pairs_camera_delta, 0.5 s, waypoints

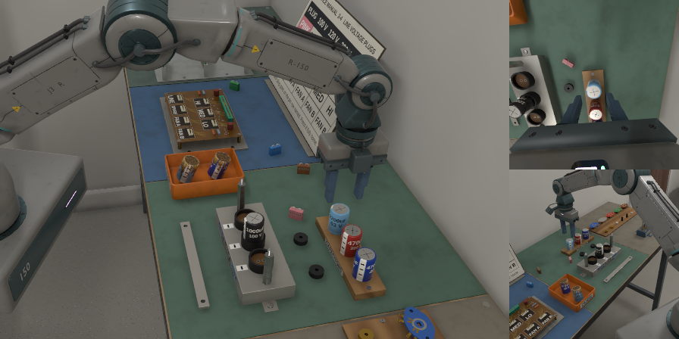R 161 42 1034, -5 80 60, 97 -11 23, 46. Base. Camera 1592, 4 -81 -59

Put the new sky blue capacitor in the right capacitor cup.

position x=-2 y=+16 z=+14 rotation rx=-1.2 ry=+11.3 rz=+8.0 | base forward=+0 left=+0 turn_left=+0.0
